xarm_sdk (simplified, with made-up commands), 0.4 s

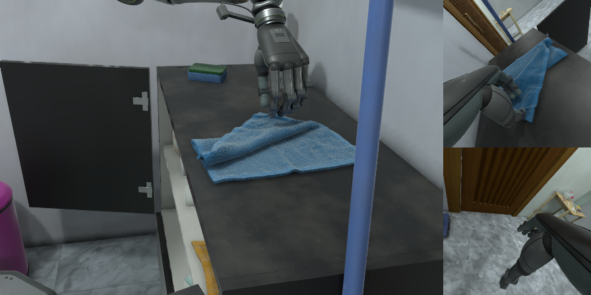R 687 -495 870, 0 0 -100, 100 0 0, 114, tips 18 -13 147, 25 124 148, 5 125 149, -15 125 145, -33 123 122. L 570 512 840, 2 -2 -100, -72 69 -3, 36, tips 17 -29 148, 25 -82 149, 5 -82 149, -15 -83 145, -33 -86 130. Camera 856 -268 1162, -40 79 -46, 88 47 4
right.set_servo_cartesian([687.4, -494.9, 870.4, -179.9, 0.0, 90.0])
right.set_gripper_position(850)
right.move_thumb(17.7, -12.6, 147.0)
right.move_index(25.1, 124.1, 148.4)
right.move_middle(4.7, 124.6, 149.1)
right.move_ring(-14.9, 125.1, 144.7)
right.move_little(-33.4, 122.9, 122.4)
left.set_servo_cartesian([570.0, 512.1, 840.4, -178.3, 0.1, -134.0])
left.set_gripper_position(268)
left.move_thumb(17.5, -28.6, 147.7)
left.move_index(25.2, -82.3, 149.1)
left.move_middle(4.5, -82.5, 149.2)
left.move_ring(-14.6, -83.1, 144.9)
left.move_little(-32.7, -85.6, 130.1)

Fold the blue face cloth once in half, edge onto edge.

right.set_servo_cartesian([687.6, -494.9, 870.3, -179.9, 0.0, 90.0])
left.set_servo_cartesian([567.0, 514.8, 830.9, -178.9, 0.0, -134.0])
left.set_gripper_position(269)
left.move_thumb(17.1, -28.1, 147.7)
left.move_index(25.5, -82.6, 149.6)
left.move_middle(4.6, -82.9, 149.3)
left.move_ring(-15.1, -82.6, 144.9)
left.move_little(-32.6, -85.9, 130.2)
